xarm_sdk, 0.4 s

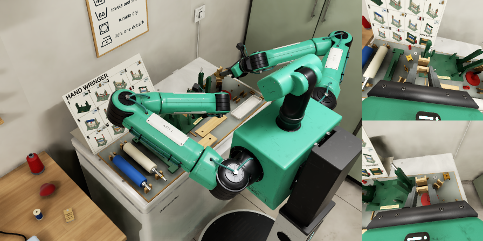R 551 -279 188, 74 12 -67, 16 -99 0, 28. L 465 45 218, 75 6 -66, 8 -100 0, 28. Camera -268 775 1267, 49 -46 -74, -67 -74 2
right.set_servo_cartesian([551.4, -279.2, 188.4, -179.8, -48.2, 9.0])
right.set_gripper_position(217)
left.set_servo_cartesian([465.3, 45.1, 218.1, 179.8, -48.4, 5.0])
left.set_gripper_position(217)

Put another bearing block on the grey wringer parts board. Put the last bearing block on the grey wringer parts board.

right.set_servo_cartesian([558.5, -348.3, 124.7, -179.6, -48.1, 10.3])
right.set_gripper_position(0)
left.set_servo_cartesian([441.8, 48.4, 129.6, 179.8, -48.4, 3.3])
left.set_gripper_position(0)
